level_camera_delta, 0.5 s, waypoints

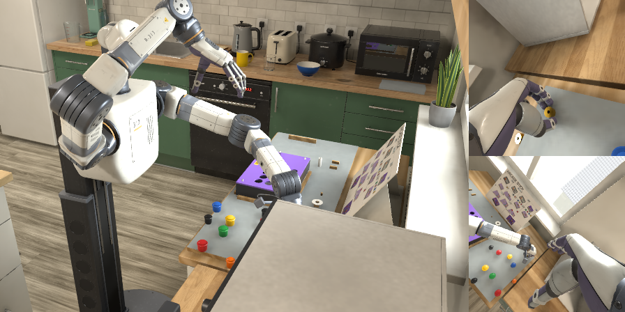R -34 378 1125, 0 100 0, 100 0 -5, 96, tips 15 -12 123, 21 106 124, 4 106 125, -13 107 122, -28 104 102. L 202 865 1054, 0 100 0, -46 0 89, 23, tips 15 -28 124, 24 -66 126, 6 -66 126, -10 -40 66, -21 -39 60. Camera 897, 1 45 89, 100 -2 0

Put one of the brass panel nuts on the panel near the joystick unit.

L500501500500500500477t502480494i499510497m500510496r500500497l501500497
